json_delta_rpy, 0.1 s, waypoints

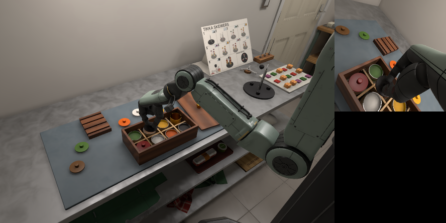R 504 -97 135, 0 1 -100, 99 -17 0, 1, tips 19 42 148, 21 71 149, 8 54 76, -13 51 67. Base. Camera 255 468 704, 24 -73 -64, -94 -35 5

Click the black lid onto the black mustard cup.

{"arm": {"position": {"x": -47.4, "y": -48.4, "z": -6.1}, "rotation": {"roll": -0.5, "pitch": 0.3, "yaw": 8.5}, "grip": 0.00, "thumb": {"thumb_x": 1.1, "thumb_y": 4.7, "thumb_z": -1.7}, "index": {"index_x": 0.7, "index_y": -5.3, "index_z": -1.6}, "middle": {"middle_x": 0.0, "middle_y": 0.0, "middle_z": -0.1}, "ring": {"ring_x": 0.0, "ring_y": 0.5, "ring_z": 0.1}}, "base": {"forward": 0.1, "left": 0.0, "turn_left": 0.1}}
